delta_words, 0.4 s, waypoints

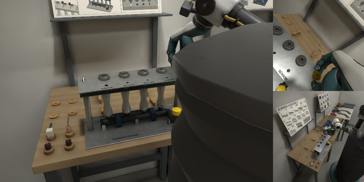R 133 198 599, -1 100 0, -56 0 83, 26, tips 14 26 124, 24 67 125, 6 68 125, -9 40 61, -21 40 54. Base. Camera 393, -1 44 90, 100 2 0

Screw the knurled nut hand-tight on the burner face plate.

R left 1 away 1 ccw 10 open 2t500500500i500501501m500501500r500500503l500499502 B500500500
